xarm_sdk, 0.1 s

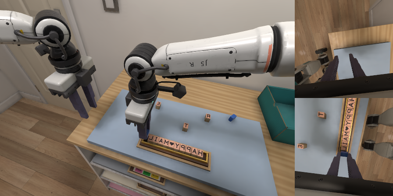R 401 87 96, 0 0 -100, -100 10 0, 23. L 412 284 140, 0 0 -100, 100 -10 0, 38. Base. Camera 149 19 511, 69 16 -71, 23 -97 0
right.set_servo_cartesian([400.5, 87.4, 95.9, -179.9, 0.1, -95.5])
right.set_gripper_position(153)
left.set_servo_cartesian([412.2, 283.7, 140.4, 179.9, 0.1, 84.5])
left.set_gripper_position(253)
base.move(0.0, 0.0, 0.0)

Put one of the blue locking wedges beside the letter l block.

right.set_servo_cartesian([401.5, 87.7, 88.9, -179.9, 0.1, -95.5])
right.set_gripper_position(0)
left.set_servo_cartesian([412.2, 283.7, 140.4, 180.0, 0.1, 84.5])
base.move(-0.1, 0.0, 0.0)
